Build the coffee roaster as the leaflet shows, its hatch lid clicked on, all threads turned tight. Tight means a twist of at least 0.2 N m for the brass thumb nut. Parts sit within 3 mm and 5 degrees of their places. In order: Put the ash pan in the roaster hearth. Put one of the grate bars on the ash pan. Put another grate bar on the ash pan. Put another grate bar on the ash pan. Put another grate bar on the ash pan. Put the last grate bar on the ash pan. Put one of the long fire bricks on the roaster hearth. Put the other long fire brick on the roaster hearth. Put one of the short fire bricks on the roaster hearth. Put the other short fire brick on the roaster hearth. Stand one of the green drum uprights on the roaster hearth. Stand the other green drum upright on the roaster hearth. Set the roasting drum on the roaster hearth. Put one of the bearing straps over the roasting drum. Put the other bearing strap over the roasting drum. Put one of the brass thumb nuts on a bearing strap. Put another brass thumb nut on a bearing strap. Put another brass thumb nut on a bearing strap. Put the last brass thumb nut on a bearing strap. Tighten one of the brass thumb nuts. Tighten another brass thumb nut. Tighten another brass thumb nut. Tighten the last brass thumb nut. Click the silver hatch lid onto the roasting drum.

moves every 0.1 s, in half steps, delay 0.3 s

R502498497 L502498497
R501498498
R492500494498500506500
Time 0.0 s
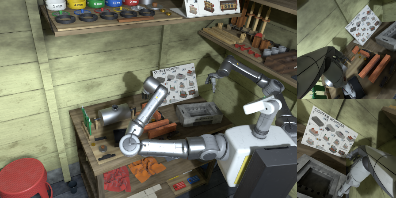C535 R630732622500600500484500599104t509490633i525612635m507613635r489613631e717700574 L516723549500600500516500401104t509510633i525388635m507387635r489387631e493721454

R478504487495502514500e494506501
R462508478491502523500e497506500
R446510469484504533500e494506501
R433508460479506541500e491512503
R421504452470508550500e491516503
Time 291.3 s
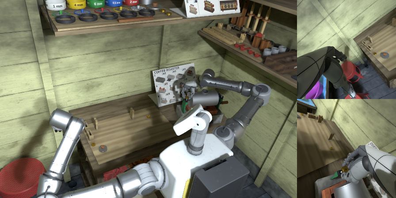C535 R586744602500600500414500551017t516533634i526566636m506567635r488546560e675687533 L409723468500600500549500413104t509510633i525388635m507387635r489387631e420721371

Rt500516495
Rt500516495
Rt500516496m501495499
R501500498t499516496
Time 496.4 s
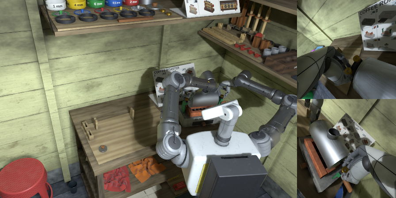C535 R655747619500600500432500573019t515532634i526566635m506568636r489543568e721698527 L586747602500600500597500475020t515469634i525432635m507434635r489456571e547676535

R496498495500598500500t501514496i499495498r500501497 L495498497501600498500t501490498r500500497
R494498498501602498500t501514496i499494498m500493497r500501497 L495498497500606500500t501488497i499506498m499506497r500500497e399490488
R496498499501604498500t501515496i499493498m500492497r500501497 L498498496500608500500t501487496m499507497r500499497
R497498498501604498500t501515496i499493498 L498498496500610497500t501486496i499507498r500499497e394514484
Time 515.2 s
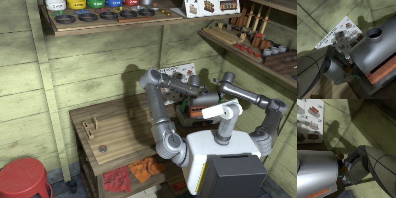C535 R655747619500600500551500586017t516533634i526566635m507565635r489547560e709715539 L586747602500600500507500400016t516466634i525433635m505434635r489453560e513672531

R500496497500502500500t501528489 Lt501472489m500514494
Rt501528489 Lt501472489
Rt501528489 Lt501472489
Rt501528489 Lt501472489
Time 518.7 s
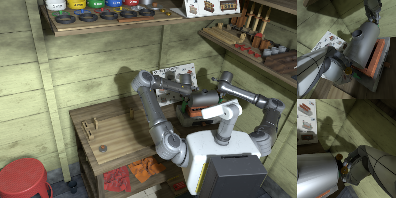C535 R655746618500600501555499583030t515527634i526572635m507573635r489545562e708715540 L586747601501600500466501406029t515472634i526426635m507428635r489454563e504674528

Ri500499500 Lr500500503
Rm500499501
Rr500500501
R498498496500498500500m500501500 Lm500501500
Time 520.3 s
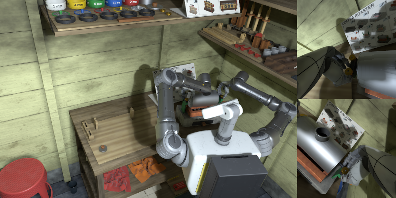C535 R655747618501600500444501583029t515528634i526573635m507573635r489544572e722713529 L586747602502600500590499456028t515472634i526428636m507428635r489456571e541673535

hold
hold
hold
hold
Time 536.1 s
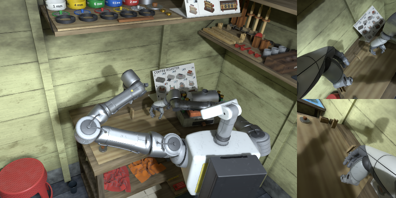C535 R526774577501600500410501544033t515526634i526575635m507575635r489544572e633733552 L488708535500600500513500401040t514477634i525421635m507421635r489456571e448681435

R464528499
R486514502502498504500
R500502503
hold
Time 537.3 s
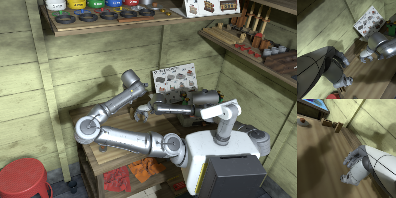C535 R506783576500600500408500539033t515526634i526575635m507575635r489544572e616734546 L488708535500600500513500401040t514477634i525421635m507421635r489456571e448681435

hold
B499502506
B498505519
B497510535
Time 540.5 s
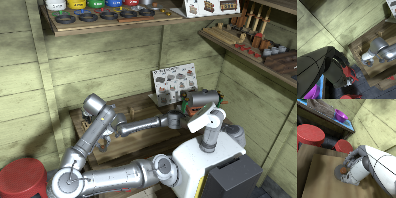C535 R446793521500600500400500502033t515526634i526575635m507575635r489544572e559741533 L444708477500600500549500413040t514477634i525421635m507421635r489456571e444681368

hold
Rt501504500i500496500m500497500
Rt501506500i500495500m500495500
Ri500495500
R503498500t500499500i500495500m500495500
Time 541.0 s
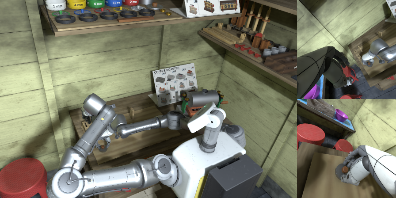C535 R446794521500600500400500502033t515526634i526575635m507575635r489544572e559742533 L444708477500600501549500413040t514477634i525421635m507421635r489456571e444681368

Rt500498500i500495500m500495500
Ri500499500m500495500
Rm500495500
Rm500495500
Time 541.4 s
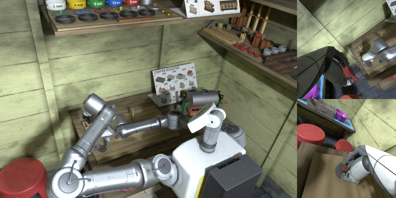C535 R446794521500600500400500502023t515530634i526569636m507569635r489544572e559742533 L444708476500600501549500413040t514477634i525421635m507421635r489456571e444681368

Rt500502500i500499500m500499500
Rt501507499i499496499m500499499r500500499
Rt501510498i499494499m500498498r500500497
Rt501509498
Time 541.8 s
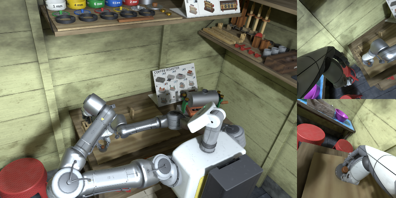C535 R446794521500600500400500502022t515528635i526569636m507564636r489544572e559742533 L444708477500600500549500413040t514477634i525421635m507421635r489456571e444681368

R509486501t500508498i500496499m500496499r500500497
R519462508t500509498i499495499r500500497
R541446521501500498500t501510497i499494498m500495498r500500497
R574446537502500497500t501511497r500500497e556474559
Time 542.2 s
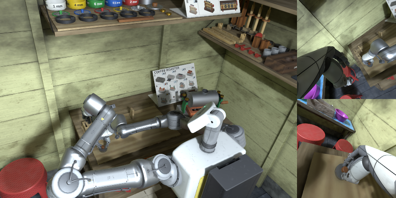C535 R446795521500600500400500502016t516533634i525566635m507564634r489544569e559742533 L444708477500600500549500413040t514477634i525421635m507421635r489456571e444681368

R596450548503500495500t501513496i499493497m499494497r500501497e572472568
R604454553503500492500t501514496r500501497
R603456552503500492500t501515495i499492497m499494497r500501497
R603458552503500492500t501515496m500494498r500501497
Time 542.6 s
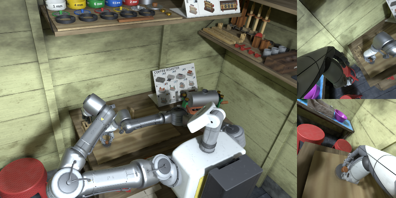C535 R458784527501600502400501502014t516534634i526565635m507563634r489544565e572736546 L444708476500600501549500413040t514477634i525421635m507421635r489456571e444681368

R604458553502500494500t501515495
R606458554503500492500t501515495i498491497r500501498
R606458554503502492500t501515496r500501499e590462536
R604458553503502492500t500514496e589458530
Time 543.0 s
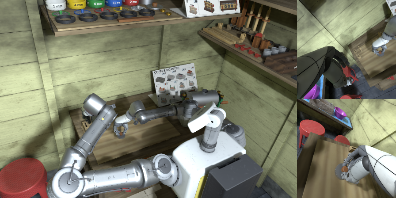C535 R480775539505600505400505502013t516535634i526565635m506562634r489545561e591732557 L444708476500600501549500413040t514477634i525421635m507421635r489456571e444681368

R603458552503500492500t500514496
R604458553503500492500t500515495
R604458553503500492500t500515496
R603458555503500492500t500515496
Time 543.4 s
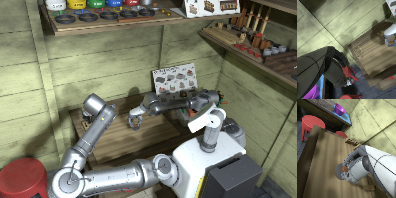C535 R502766550509599508400509504013t516534634i526565635m506562634r489546560e612724564 L444708477500600501549500413040t514477634i525421635m507421635r489456571e444681368

R604458553503500492500t500515496
R604458553502502494500t500515495
R606458554502502494500t500515495
R606460554503500492500t500515495e586460485
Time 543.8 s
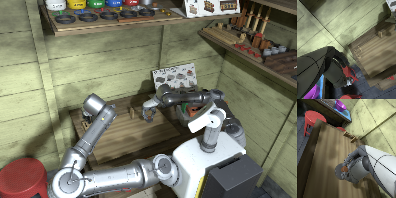C535 R524758562513599510401513504013t516535634i526565635m506562634r489546560e632716565 L444708477500600501549500413040t514477634i525421635m507421635r489456571e444681368

R604458553503500492500t500514495e580458480
R603458555505502493500t500514495e575464477
R602458554505502493500t500514495e573466473
R602456554502500494500t500515496
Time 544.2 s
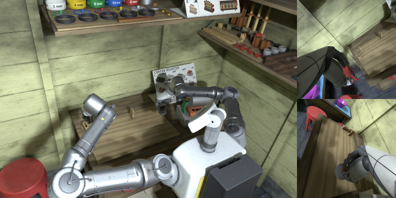C535 R547749574517598513402517505013t516535634i526565635m506562634r489546560e652708562 L444708477500600501549500413040t514477634i525421635m507421635r489456571e444681368

R604458553502500494500t500515496
R604460553505502493500t500515496
R603460552505502493500t500515495
R603458552503500492500t500515495
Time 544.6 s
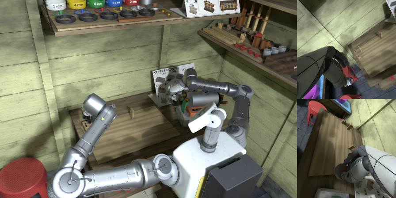C535 R566741585521597515402520506013t516535634i526565635m506562634r489546560e664703557 L444708477500600501549500413040t514477634i525421635m507421635r489456571e444681368

R603458552503500492500t500515495m500495498
R602460554505502493500t500514495
R598464551505502493500t500514495
R592468547503500495500t500514495e521482480
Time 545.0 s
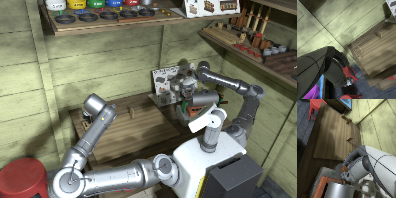C535 R592731598525595518403524507013t516535634i526565635m506562634r489546560e678696548 L444708477500600501549500413040t514477634i525421635m507421635r489456571e444681368

R576482538503500495500t500514496
R552504524t500514496
R528516512t500514496
Rt500515496
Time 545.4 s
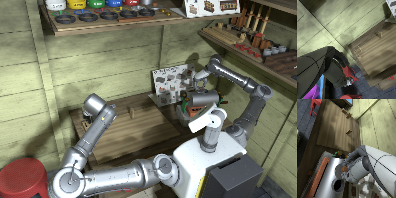C535 R610725608528594520404527508013t516535634i526565635m507562635r489546560e683693544 L444708477500600500549500413040t514477634i525421635m507421635r489456571e444681368

R501500498501500498500t500515496
Rt500515496
Rt500514495i498490497
Rt500514495
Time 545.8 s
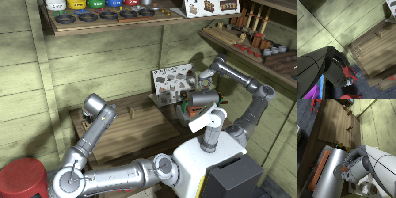C535 R618726612530593520404528508013t516535634i526565635m507562635r489546560e685693542 L444708477500600500549500413040t514477634i525421635m507421635r489456571e444681368

Rt499514495
R498498496t499515496
Rt499515496
Rt499515496
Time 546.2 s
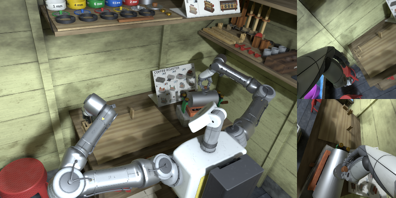C535 R618726612530593521405529508013t516534634i526565635m507562635r489546560e685693542 L444708477500600500549500413040t514477634i525421635m507421635r489456571e444681368

Rt499515495
Rt499515495
R501500498t499515495
R499502502t499515495
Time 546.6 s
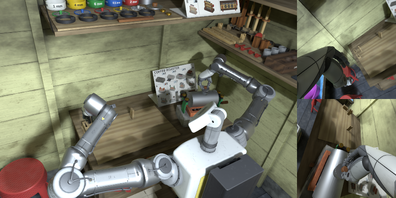C535 R617726612530593521405529508013t516534634i526565635m507562635r489546560e685693542 L444708477500600500549500413040t514477634i525421635m507421635r489456571e444681368

R498504503t499515495
R498506503t499515495
R499508502503500500500t499514495
R501508498t499514495
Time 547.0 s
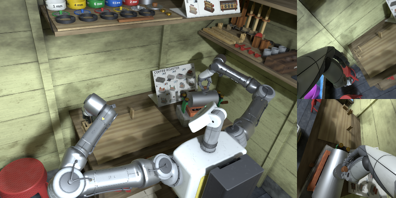C535 R617727612530593521405529508013t516535634i526565635m507562635r489546560e685693542 L444708477500600500549500413040t514477634i525421635m507421635r489456571e444681368

R502508497t499515496
R501506498t499515496
R503504500t499515496
R507500500t499515495
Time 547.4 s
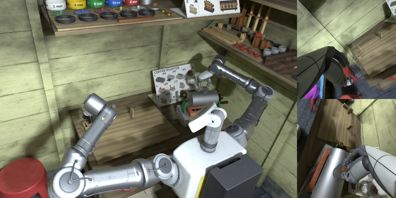C535 R617729613530593522405529508013t516534634i526565635m507562635r489546560e685694542 L444708477500600500549500413040t514477634i525421635m507421635r489456571e444681368

R507498500499500502500t499515495
R507498500498500506500t499515495
R510500500497498515500t499514495
R513500499494496523500t499514495
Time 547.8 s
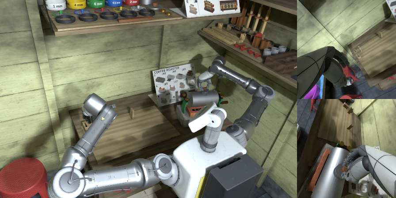C535 R618730613530593521405529508013t516534634i526565635m507562635r489546560e686694542 L444708477500600500549500413040t514477634i525421635m507421635r489456571e444681368

R514498500494496525500t499515495
R513498502496498524500t499515495
R510500502494498523500t499514496
R509502501495496521500t499514496
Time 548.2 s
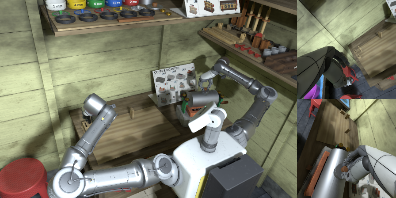C535 R619730613518597519402517506013t516534634i526565635m507562635r489546560e688694540 L444708477500600500549500413040t514477634i525421635m507421635r489456571e444681368

R506504499496496517500t499514495
R506504499498498513500t499515495
R501506498t499515495
R498506499499500502500t499514495
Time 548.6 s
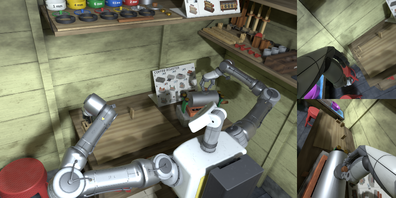C535 R620731614501599516400501503013t516534634i526565635m507562635r489546560e691695537 L444708477500600500549500413040t514477634i525421635m507421635r489456571e444681368

Rt499514495m500496498
Rt499515496
R501502498t499515496
Rt499515496
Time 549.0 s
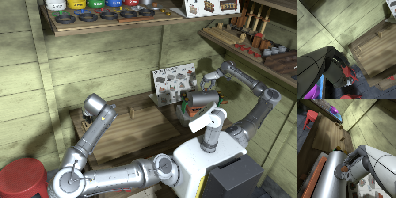C535 R620732614497599514400496502013t516534633i526565635m507562634r489546560e692695536 L444708477500600501549500413040t514477634i525421635m507421635r489456571e444681368

R501502498500500500500t499516495i498490497
R501506498t499518494i497489496m500495498
R500512500t499518494
R500516500t499518494
R500520503t499518494i498489496
R500524503t499518494
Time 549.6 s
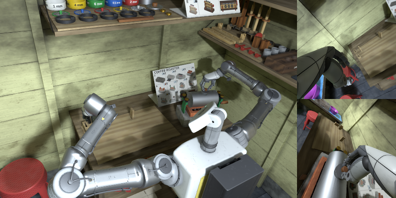C535 R620732614496599515400496502013t516534634i525564635m507562634r489546560e692696536 L444708476500600501549500413040t514477634i525421635m507421635r489456571e444681368

R499526504t502519494i499491497m499493497
R502526504t502519494
R502526504t502519494
Rt502518494
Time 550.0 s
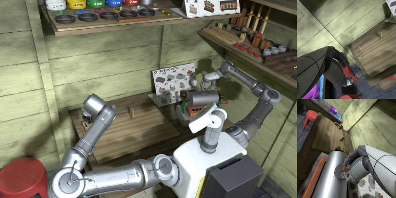C535 R620733614496599515400496503013t516534634i525564635m507561634r489546560e692696537 L444708476500600501549500413040t514477634i525421635m507421635r489456571e444680368

Rt502518494
R502524504t502518494
R503516502t502519494
R502508501t502519494
R503502500t502519494
R502498497t502518494
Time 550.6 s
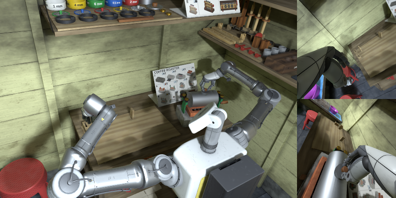C535 R620733614497599515400496503012t516534633i526564635m506561634r489546560e692696537 L444708476500600501549500413040t514477634i525421635m507421635r489456571e444680368

R502496497t502518494
R501494496t502518494
Rt502518494
Rt502518494
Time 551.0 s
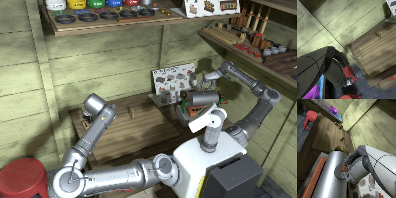C535 R620732614497599514400496503012t516534633i526565635m506561634r489546560e692696537 L444708477500600500549500413040t514477634i525421635m507421635r489456571e444681368

Rt502518494
Rt502518495
R501496496503500500500t501517495m500494497
R504500483515500503500t501516495i498492497m500495497
R506504470527500507500t501515496m500495498
R509508462533500508500t501514496
R507508469530500509500t501513496i498492498m500495498
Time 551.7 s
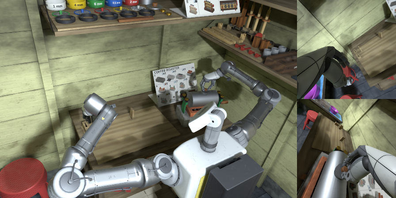C535 R620732614496599516400496502012t516534634i526565635m506561634r489546560e693696536 L444708477500600500549500413040t514477634i525421635m507421635r489456571e444681368

R502502494506500502500t501513496
R495494518479500495500t501513496
R492490533466500493500t501513496e452544576
R492492533464500492500t501513496e442538576
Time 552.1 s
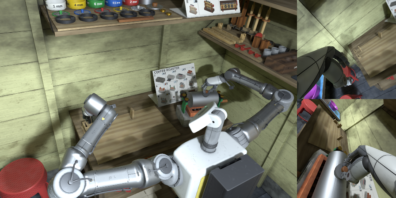C535 R621734609492593536400490501013t516534634i526565635m506561634r489546560e701688523 L445708476500600501549500413040t514477634i525421635m507421635r489456571e444681368

R492494529465500490500t501513497e434530574
R493496527468500490500t501512497e429524570
R493496520476500493500t501513497i499493498e443518550
R495498511485500494500t501512496e462512530
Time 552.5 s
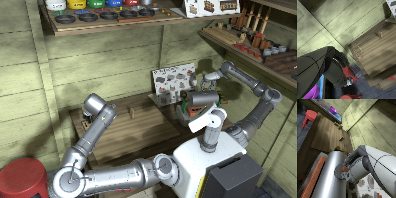C535 R620732615497599510400497503013t516534634i525565635m506561634r489546560e690696539 L444708477500600500549500413040t514477634i525421635m507421635r489456571e444681368

Rt501513496m500496498
Rt501513496
Rt501512496
Rt501512496
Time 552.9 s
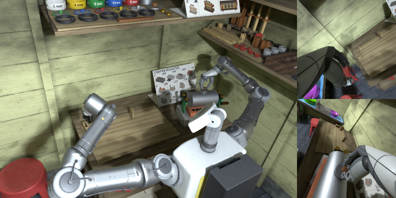C535 R619732618501600497400501503013t516534634i526565636m506561634r489546560e682699546 L444708477500600500549500413040t514477634i525421635m507421635r489456571e444681368

Rt501512496
R500498500498500499500t501513496
R500498500t501513496
Rt501513496
Rt501513496
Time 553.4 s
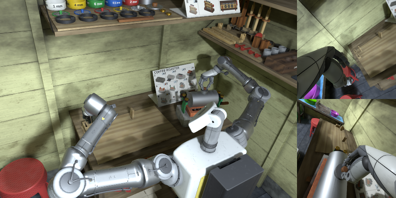C535 R619732618501600497400501503013t516534634i526565635m506561634r489546560e681699546 L444708477500600500549500413040t514477634i525421635m507421635r489456571e444681368

Rt501513496
Rt501513496
Rt501509498i499494498m500497499
Rt500503499i500498499m500499499
Rt500499500i500501500m500501500
hold
Ri500501500m500501500
Rt500499500i500501500m500501500
Rt500497500i500503500m500504500
Rt499493500i500509500m500511501r500499503
Rt499493500m500512501r500498506
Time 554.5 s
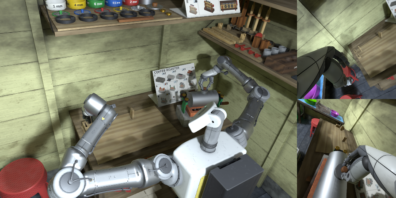C535 R619732618501600496400501503017t516532634i526567636m506563634r489546560e681699547 L444708477500600500549500413040t514477634i525421635m507421635r489456571e444681368

Rt499496500r500497507
Rt500499500i500501500r500498507
Rt500501500m501501500r500499505
R501496498
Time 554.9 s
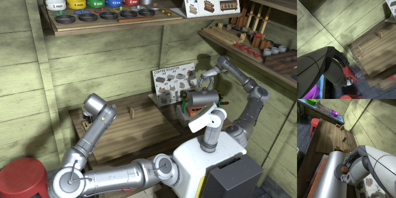C535 R619732618501600496400501503034t514525634i526575636m506575635r489544565e681699547 L444708477500600500549500413040t514477634i525421635m507421635r489456571e444681368

R501488498r500500502
R500478497
R500466497
R500458497
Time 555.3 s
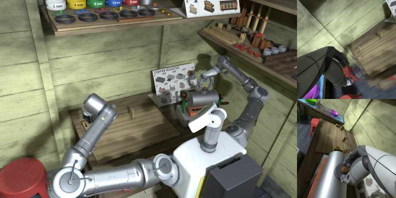C535 R619731618501600496400501503033t515526634i526575636m507575635r489543570e681699547 L444708477500600500549500413040t514477634i525421635m507421635r489456571e444681368

R500458497
R501464498
R502478497
hold
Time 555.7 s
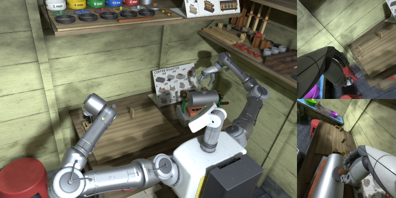C535 R619724618501600496400501503033t515526634i526575636m507575635r489543571e679696548 L444708477500600500549500413040t514477634i525421635m507421635r489456571e444681368

hold
hold
R501494474t499496500i500504500m500504500
R502488445t499493500i500508500m500507500
R504480417t498490500i500510500m500510500
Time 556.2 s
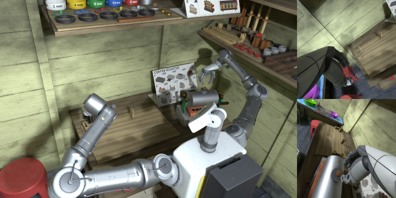C535 R619721618501600496400501503033t515526634i526575636m507575635r489543571e678696548 L444708477500600500549500413040t514477634i525421635m507421635r489456571e444681368

R507478400t498489500i500511500m500511500
R505478399t498489500i500511500m500511500
R504482407t499492500i500509500m500508500
R503486429t499495500
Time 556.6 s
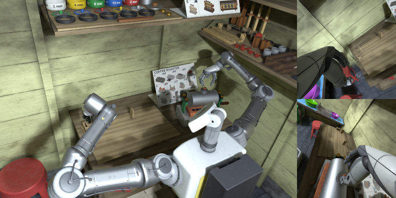C535 R619719608502600497400502503046t514520634i526582636m507582635r489543571e686693541 L444708477500600500549500413040t514477634i525421635m507421635r489456571e444681368

R502490448
R501494471
hold
hold
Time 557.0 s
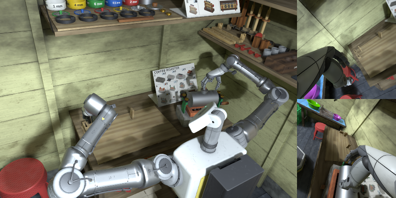C535 R620715588502600497400502503069t512509634i526594636m507593635r489543571e698686527 L444708477500600500549500413040t514477634i525421635m507421635r489456571e444681368

hold
hold
hold
hold
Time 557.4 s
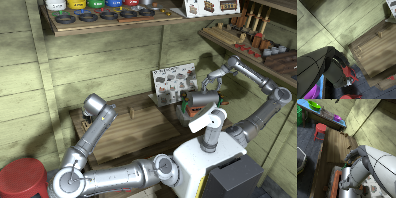C535 R620715586501600497400501503069t512508634i526594636m507593635r489543571e698686526 L444708477500600500549500413040t514477634i525421635m507421635r489456571e444681368

hold
hold
hold
hold
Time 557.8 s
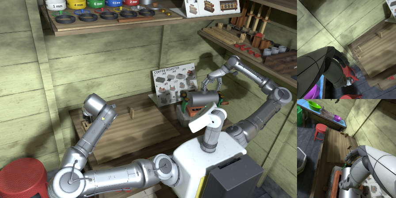C535 R620715586501600496400501503069t512508634i526594636m507593635r489543571e698686526 L444708477500600500549500413040t514477634i525421635m507421635r489456571e444681368

hold
hold
hold
